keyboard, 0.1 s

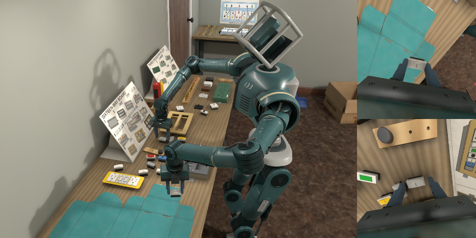R -107 1010 1429, 0 100 0, -94 0 35, 60. L -27 906 905, 0 100 0, 100 0 5, 44. Base. Camera 1047, -1 53 85, 100 2 0

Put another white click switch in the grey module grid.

R> x30 L> x14
